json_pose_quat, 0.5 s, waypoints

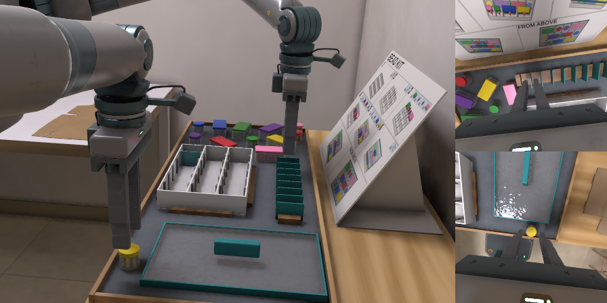R 431 -184 857, 0 0 -100, 5 -100 0, 45. L 651 230 859, 0 1 -100, 5 -100 -1, 16. Camera 658 -803 1228, -13 93 -35, 99 15 4
{"right": {"position": [0.431, -0.184, 0.857], "rotation": [0.002, -1.000, -0.023, -0.001], "gripper": 0.045}, "left": {"position": [0.651, 0.230, 0.859], "rotation": [0.003, -1.000, -0.027, 0.001], "gripper": 0.016}}

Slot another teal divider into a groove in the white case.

{"right": {"position": [0.431, -0.184, 0.858]}, "left": {"position": [0.652, 0.230, 0.832], "rotation": [-0.001, -1.000, -0.024, -0.001]}}
